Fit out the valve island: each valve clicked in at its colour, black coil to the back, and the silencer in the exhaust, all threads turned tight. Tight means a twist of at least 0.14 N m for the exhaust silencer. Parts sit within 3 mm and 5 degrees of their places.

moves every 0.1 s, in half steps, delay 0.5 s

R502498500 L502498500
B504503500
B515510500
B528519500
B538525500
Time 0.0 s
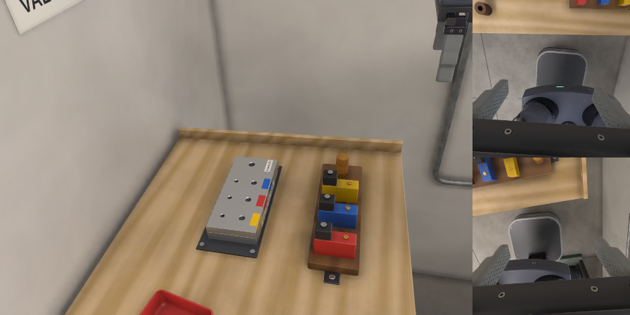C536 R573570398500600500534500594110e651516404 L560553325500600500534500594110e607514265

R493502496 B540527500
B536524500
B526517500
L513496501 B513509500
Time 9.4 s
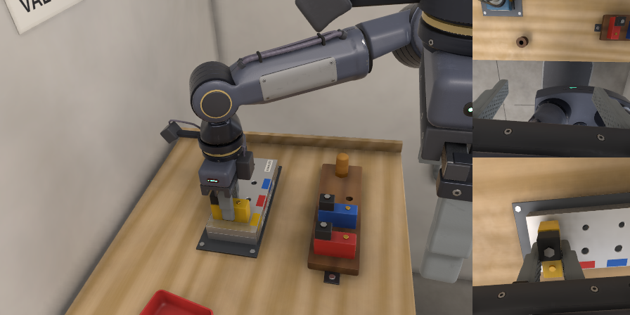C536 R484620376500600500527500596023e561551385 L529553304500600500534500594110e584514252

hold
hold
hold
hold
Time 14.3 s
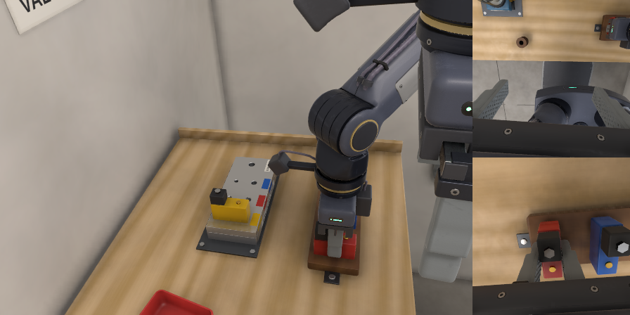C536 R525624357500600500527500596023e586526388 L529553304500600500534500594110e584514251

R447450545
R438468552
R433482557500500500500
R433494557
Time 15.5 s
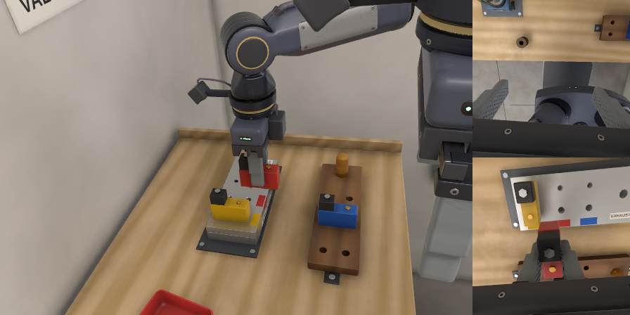C536 R494606382501600499527500596023e572540391 L529553304500600500534500594110e584514251

R502506500
hold
R502498501
hold
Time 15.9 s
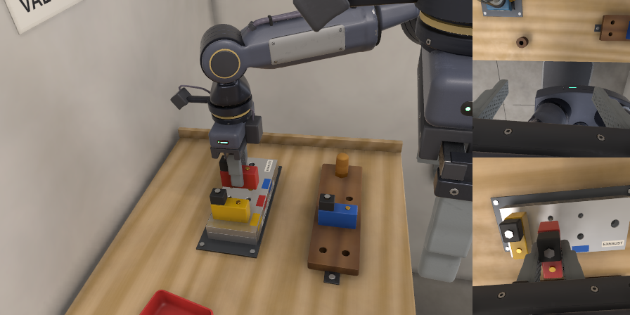C536 R488612387500600500527500596023e566546392 L529553304500600500534500594110e584514251

hold
R498508500
R494520501
R496522501
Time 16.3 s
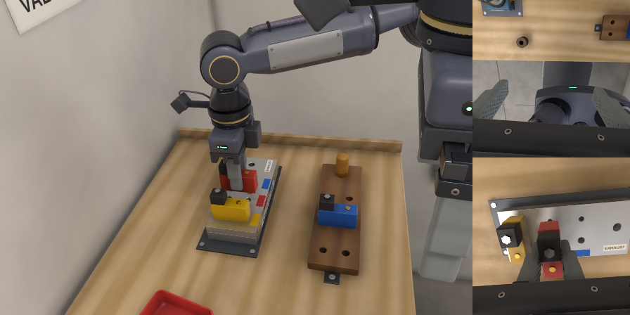C536 R488613388500600500527500596023e566547392 L529553304500600500534500594110e584514251

R500518500
R502518500
R502520500
R502530500
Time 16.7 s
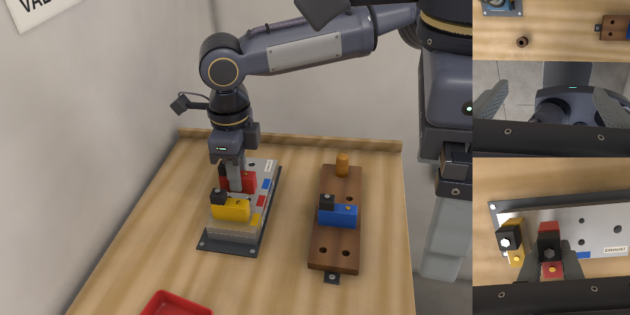C536 R488615388500600500527500596023e566547392 L529553304500600500534500594110e584514251

R502530500
R502524500
hold
hold
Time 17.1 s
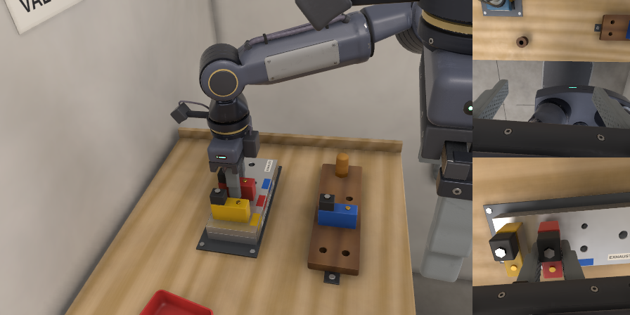C536 R487619388500600500527500596023e565549392 L530553304500600500534500594110e584514251

R502514500
R502506500
R502500500
R502496500
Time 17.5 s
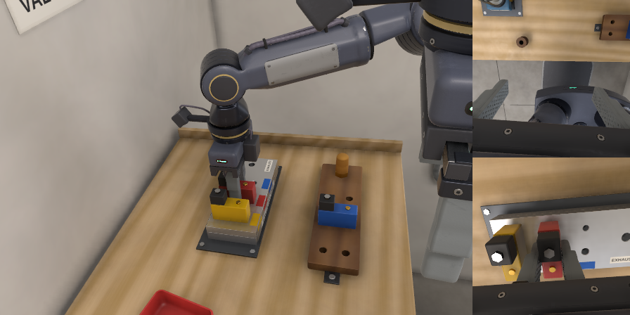C536 R487620388500600500527500596023e564549392 L530553304500600500534500594110e584514251

R502494500
L504498499
hold
hold
R502496500500500500511
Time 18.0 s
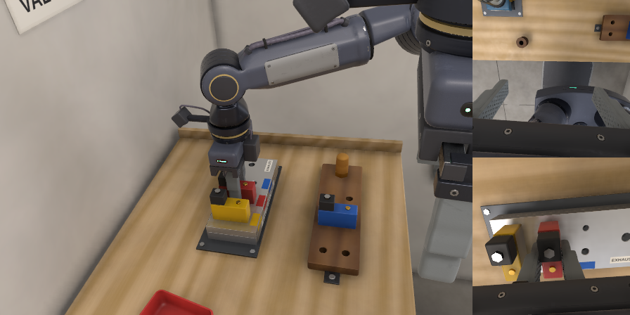C536 R487620388500600500527500596023e565549392 L529553304500600500534500594110e584514252

hold
hold
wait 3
R504496501
R504482501
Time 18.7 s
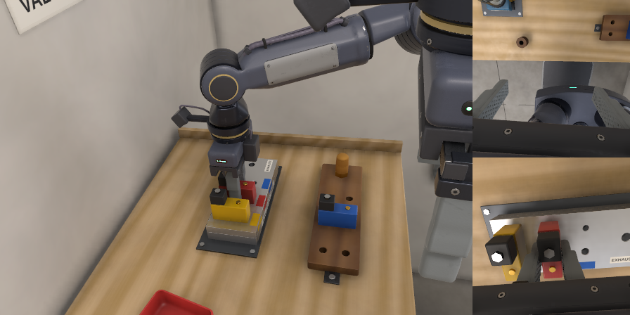C536 R487620388500600500527500596023e565549392 L529553304500600500534500594110e584514251

R506466499
R519454493
R538450487
R561460479
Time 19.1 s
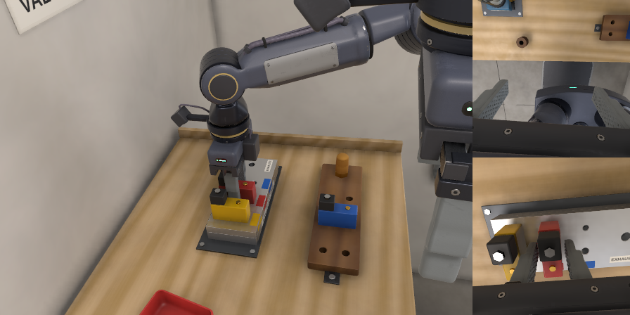C536 R487620388500600500527500596034e565549392 L529553304500600500534500594110e584514251

R578474473
R586486471e563446516
R586492471e563454514
R586498471e562458508
